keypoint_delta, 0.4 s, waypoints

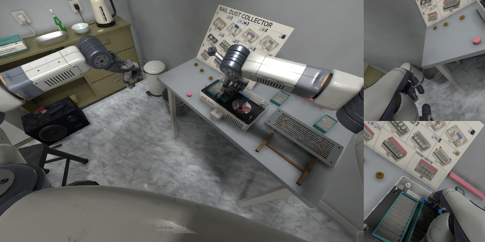R 208 435 485, -10 99 6, 76 4 65, 96, tips 15 -13 123, 21 98 125, 4 99 125, -12 99 121, -28 92 108. L -207 418 503, 0 100 0, -37 0 -93, 11, tips 17 -29 106, 18 -66 108, 7 -43 74, -10 -40 66, -21 -40 59. Base. Head 14 54. Camera 521, 0 81 58, 100 0 0

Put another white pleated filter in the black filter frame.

R500502502515502507494500489t500517504i500491501m500494501r500499500l500500500 L500500500499500496502500504t500501500i500500500m500500500r500500500l500500499 B500500500 E500500
